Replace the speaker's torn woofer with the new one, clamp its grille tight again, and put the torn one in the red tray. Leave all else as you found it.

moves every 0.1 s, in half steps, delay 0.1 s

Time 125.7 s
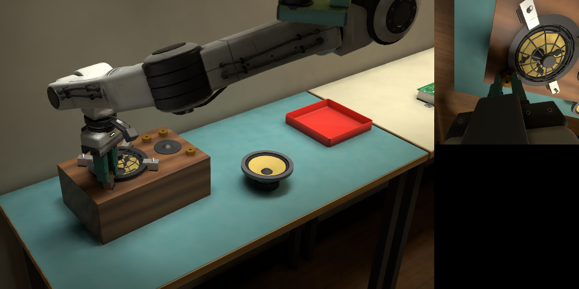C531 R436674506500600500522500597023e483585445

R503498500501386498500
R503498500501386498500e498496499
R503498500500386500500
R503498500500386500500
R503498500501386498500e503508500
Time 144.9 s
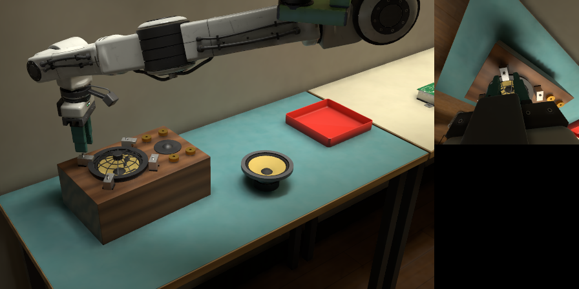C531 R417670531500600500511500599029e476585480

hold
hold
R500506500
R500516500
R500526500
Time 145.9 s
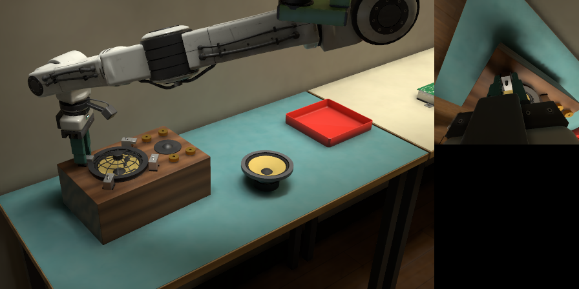C531 R416677530500600500511500599018e477589482

hold
hold
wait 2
R500484500
R500470500500506500500
R500472500500544500500
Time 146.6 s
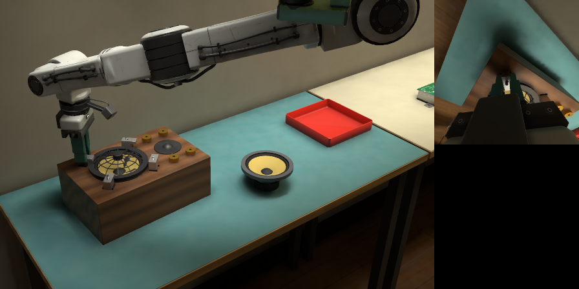C531 R416675530500600500511500599017e477587481

R502490501500584500500e497492498
R502498501500602500500e497496500
R502498501500606500500
R503498500500606500500
R503500500500606500500
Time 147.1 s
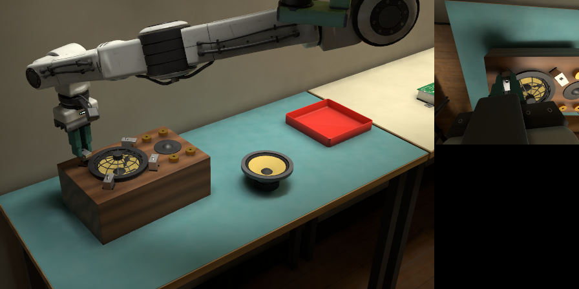C531 R416672530500600500579500562017e477587480

R502500501500606500500e502498501
R502502501499600502500
R500510500499564502500
R503520500500524500512
R500514500
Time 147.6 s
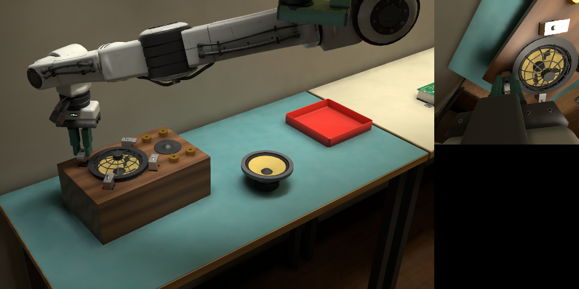C531 R417674530500600500599500490017e477588481

R500506500
hold
hold
hold
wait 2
R500482500
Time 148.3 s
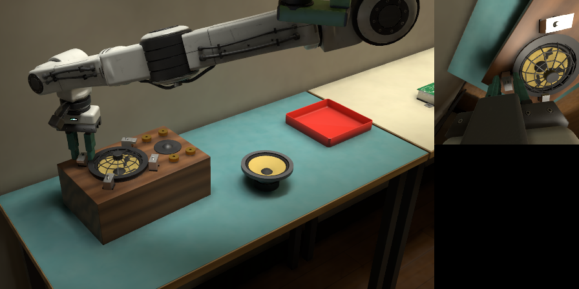C531 R417676531500600500599500489029e477589481

R502464497
R512456484
R526460467e496462435
R545474441e502464405
R559488422e513472388
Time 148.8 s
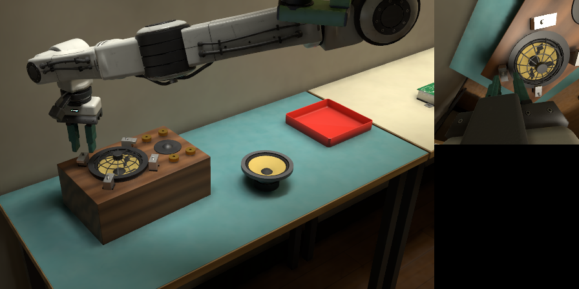C531 R421667526499600500599500489029e477581467

R563500417e521480394
R558506424e526486407
R547518443e522496432
R531526461
R516516482
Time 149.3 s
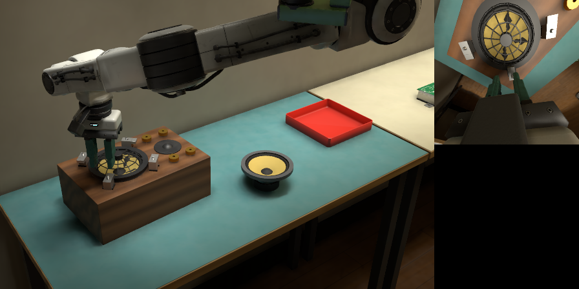C531 R435669507499600500599501489029e482579446

hold
hold
hold
R500506500
R500516500
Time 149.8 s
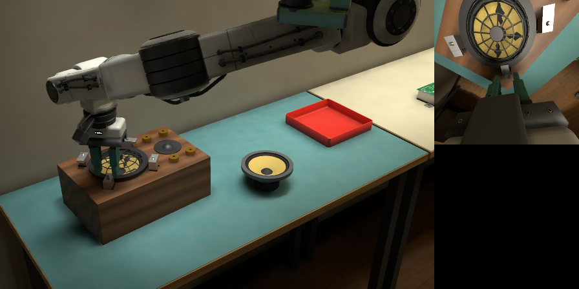C531 R436671506500600500599500489029e482579445

R500528500
R500532500500500500480
R500522500
hold
R500500500
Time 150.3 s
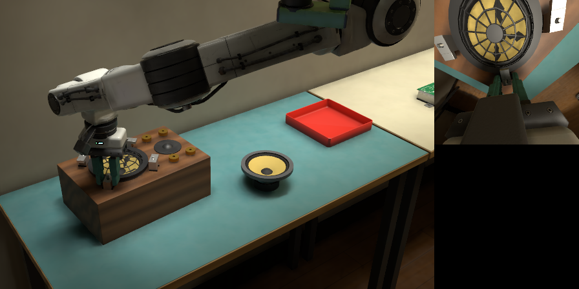C531 R436677506500600500599500489018e482584447

hold
hold
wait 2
R500482500
R500468500500492500500
R500474500500456500500e498480496
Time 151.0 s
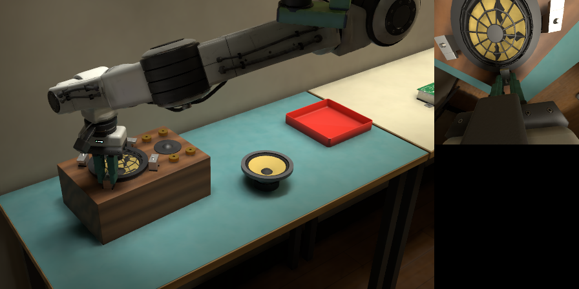C531 R436673506500600500600500492017e482582446

R502492501500418500500e500494500
R502498501500398500500e500498500
R503498500500394500500
R503500500500394500500e500500500
R502500501500394500500
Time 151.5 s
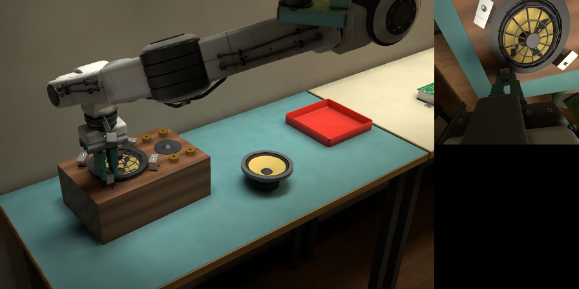C531 R436672506500600500570500571017e482581446

R500500503500394500500e500498500
R502502501501400498500
R502508501501436498500
R500518500500476500512
R500518500
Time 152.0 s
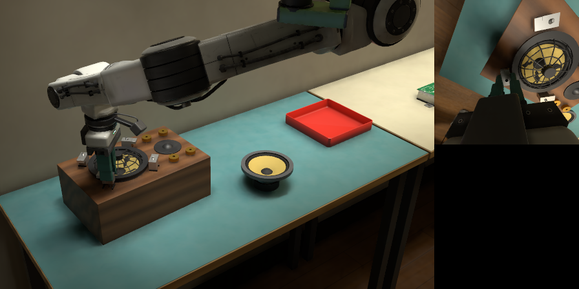C531 R437674506500600500511500599017e483583446

hold
R500500500
hold
hold
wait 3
R500480500
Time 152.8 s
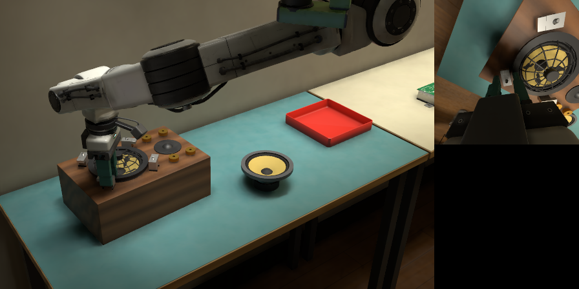C531 R437676506500600500511500599029e483583446

R501462506500500500509e497472498
R504456542e487466521
R510464581
R512482603
R509498593
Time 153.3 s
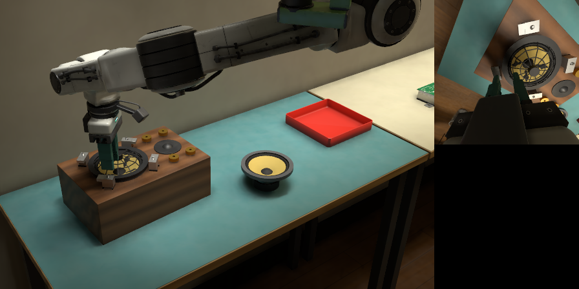C531 R438667518500600500511500599030e479578455

R506506559
hold
hold
R500498500
hold
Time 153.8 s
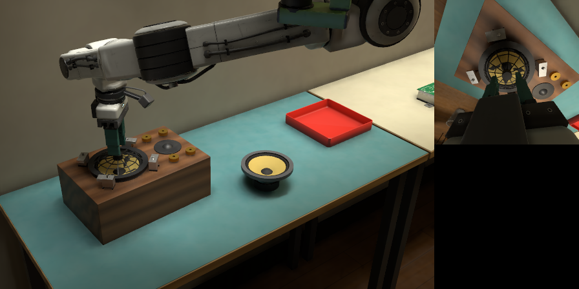C531 R439668528500600500511500599038e477580461

hold
hold
R500508500e500498503
R500516500
R500522500
R500522500500500500472
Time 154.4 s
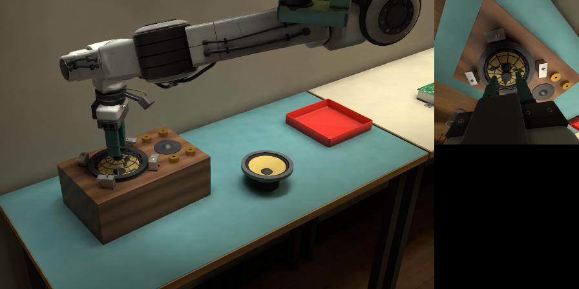C531 R438670528500600500511500599038e477581462

R500516500
hold
hold
hold
hold
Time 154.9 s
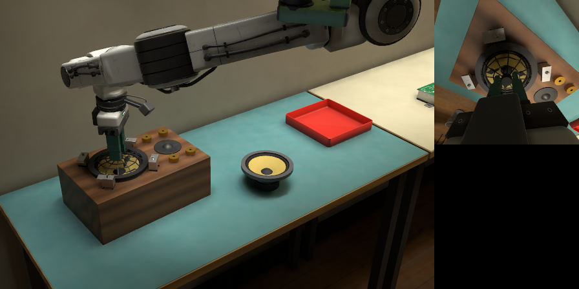C531 R438673528500600500511500599023e478583462

hold
hold
R500490500
R500478500
R501462498
R503452500
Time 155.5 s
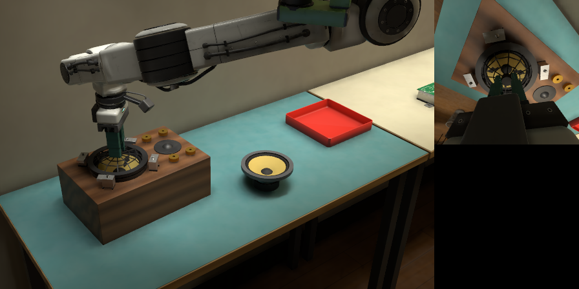C531 R438669528500600500511500599022e477580461

R512450511e496466499
R524454525e496466502
R546468546e493478520
R567482564e493484530
R581490579e493492544
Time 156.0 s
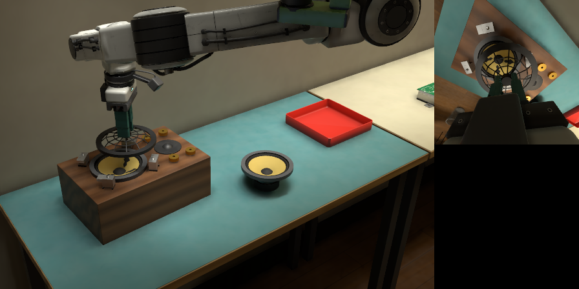C531 R447659537500600500511500599022e476573464

R587498584e493498554
R591498586e493498564
R591498586e495500571
R590498588e499504576
R589500585e503504581
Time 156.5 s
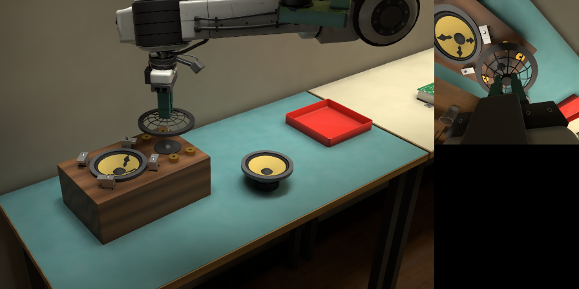C531 R471659560500600500511500599022e475573482

R589500585e507504589
R589502585e512510588
R581524579e518524587
R569552565e522538578
R543586539e523558557
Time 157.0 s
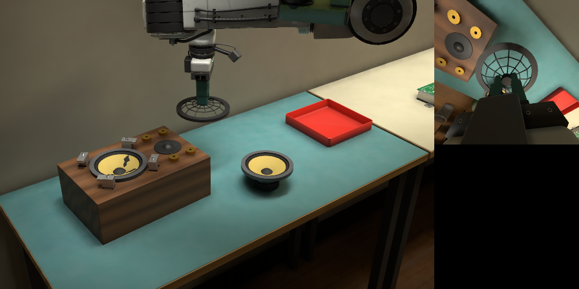C531 R493665581500600500511500599022e478578505

R517606517e520562530
R505608504
R500596500
R498574499
R498558499
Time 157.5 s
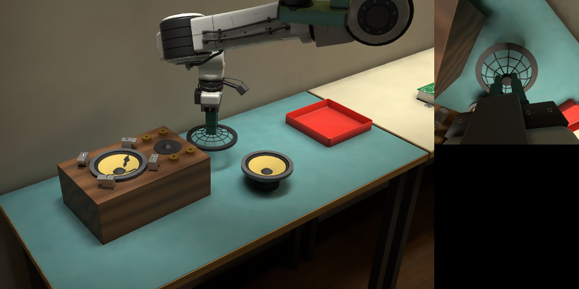C531 R495690583500600500511500599022e484595510

R500554500e515528511
R500556500
R500546500
R501534498500500500516
R500518500
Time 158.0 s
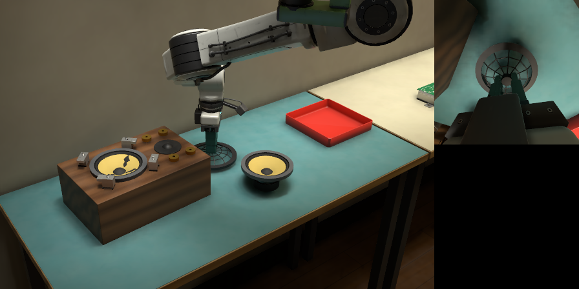C531 R495703583500600500511500599022e488602513

R500506500
R500500500
hold
hold
hold
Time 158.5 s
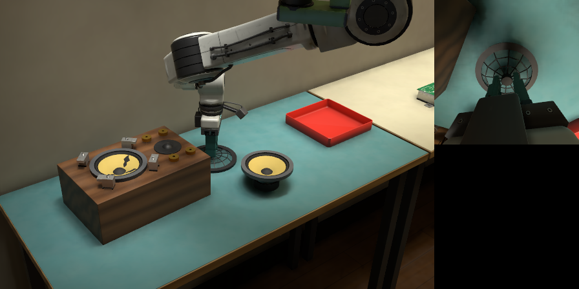C531 R495705583500600500511500599038e488603513

hold
hold
R500478500
R500456500500500500530
R500442500e481462491
R500438500e480456493
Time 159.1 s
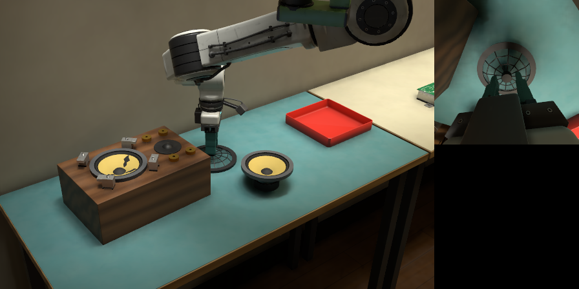C531 R495699583500600500511500599038e486598511

R498420499e478448489
R500404497e476442485
R493392492e475434477
R483392483e475434467
R456418458500500500500e476448445
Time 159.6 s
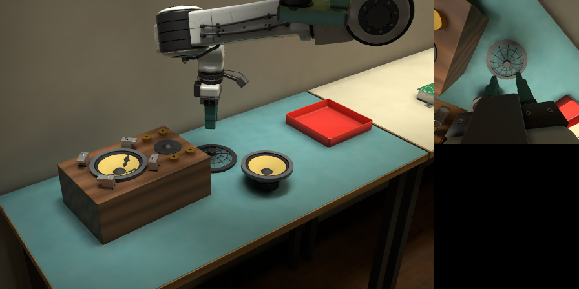C531 R494675582500600500511500599048e479582506

R432454433e477464423
R417482420
R415496416
R413500416e493496418
R411500415e497492423
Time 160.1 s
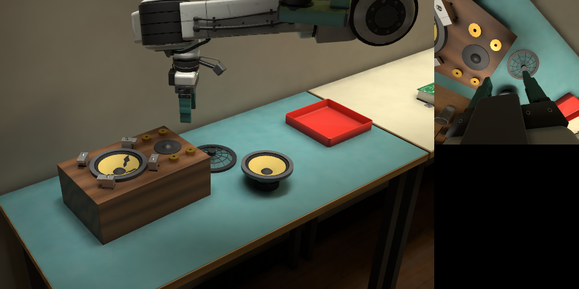C531 R475666563500600500511500599068e475577484

R411500415e500492426
R414500415e504500431
R414500415e505498439
R414500417
R421506425
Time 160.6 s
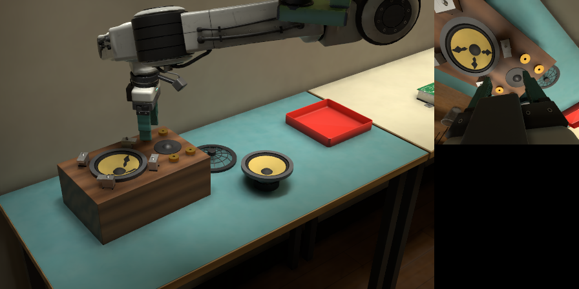C531 R452666541500600500511500599068e476577466

R434512437
R456522455
R474530474
R488522489
hold
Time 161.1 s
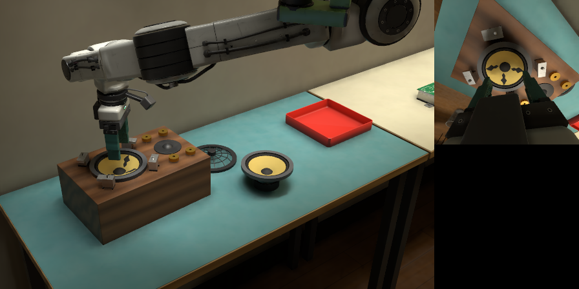C531 R438671528500600500511500599068e478582462

hold
hold
R500512500500496500500
R502526501500492500500e500512510
R502534501e501512508
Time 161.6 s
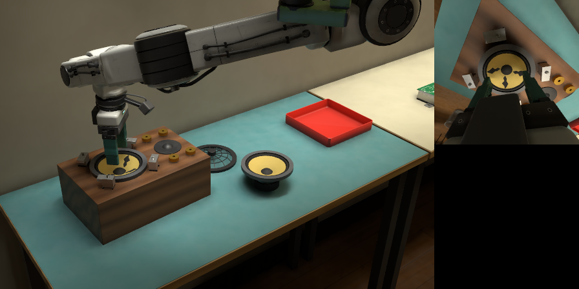C531 R438674528500600500508500600068e478583463

R500530500500498500526
R501520498500504500500
R502506501500508500500
hold
hold
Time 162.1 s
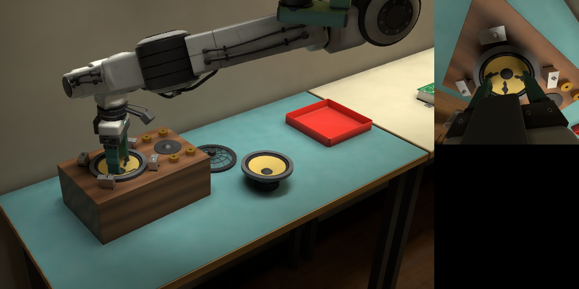C531 R439679528500600500511500599075e478585464

hold
hold
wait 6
R500488500
R500474500
R500450500
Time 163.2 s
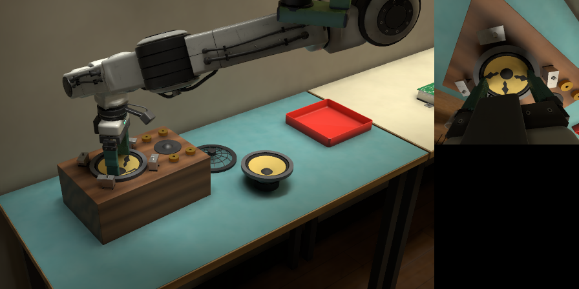C531 R439678528500600500511500599086e478584463

R500436500
R500434500
R500438500e497458490
R503438502
R511434508
